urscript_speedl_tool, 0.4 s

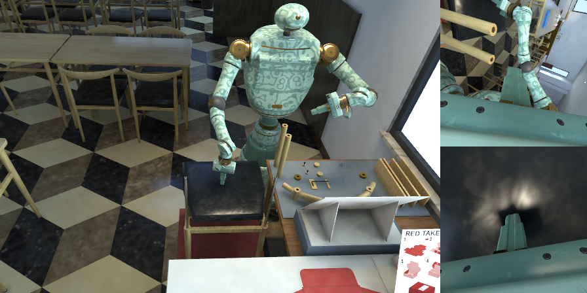R 69 1185 1115, -5 97 -23, -98 -1 20, 0. L 488 805 1235, -88 47 4, -47 -88 3, 0. Base. Camera 1976, 3 65 76, 100 -5 0

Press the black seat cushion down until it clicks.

speedl(in_tool([-0.001, 0.000, 0.004, 0.00, 0.00, 0.00]), a=5) # right
rq_move(255) # right
speedl(in_tool([0.000, 0.000, 0.000, 0.00, 0.00, 0.00]), a=5) # left
rq_move(255) # left
set_base([0.000, 0.000, 0.002])
